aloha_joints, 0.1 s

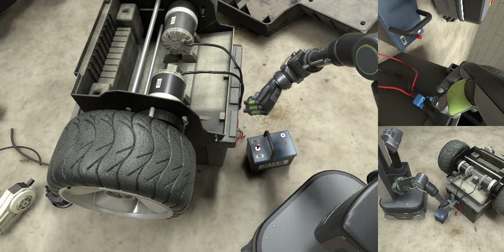R joints 132 15 -10 96 -115 64 -40, 508 -121 262, 71 45 -54, -63 76 -18, 4, tips 17 38 112, 19 65 113, 6 50 70, -11 46 63, -25 44 57. Torso joints 123. Camera 172 295 1119, 42 -23 -88, -63 -77 -10
[2.300, 0.270, -0.181, 1.679, -2.013, 1.121, -0.690, 0.04, 0.017, 0.038, 0.112, 0.019, 0.065, 0.113, 0.006, 0.050, 0.070, -0.011, 0.046, 0.063, -0.025, 0.044, 0.057, 0.123]

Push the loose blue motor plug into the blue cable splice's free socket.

[2.284, 0.267, -0.176, 1.657, -2.021, 1.130, -0.694, 0.00, 0.017, 0.035, 0.113, 0.019, 0.066, 0.113, 0.006, 0.050, 0.071, -0.012, 0.046, 0.063, -0.026, 0.044, 0.058, 0.123]
